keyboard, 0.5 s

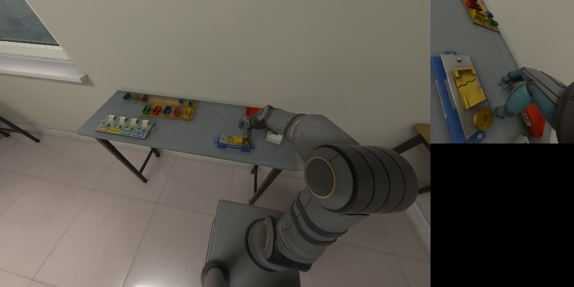R 139 522 451, 0 100 0, -30 0 95, 44, tips 3 12 103, 20 68 106, 5 69 106. Base. Camera 576, 0 81 59, 100 0 0

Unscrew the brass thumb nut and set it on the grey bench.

> d21 s26 z3 thumb 6 -3 0
